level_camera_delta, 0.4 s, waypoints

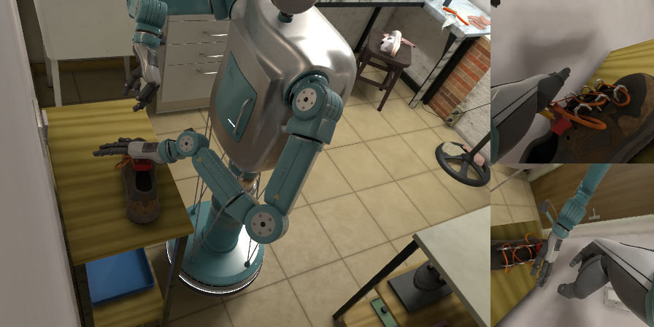R -138 702 801, -47 83 -30, 60 5 -80, 28, tips 15 17 124, 15 76 126, 6 43 74. L -119 899 740, -27 96 6, 96 28 0, 29, tips 55 -104 74, 27 -143 97, 4 -153 102. Base. Camera 1010, 17 73 66, 97 -23 0

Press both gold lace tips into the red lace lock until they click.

R499500500500500500501t500500500i500500500m500500500 L501524500500500499499t501500500i500500500m500500500 B500500500
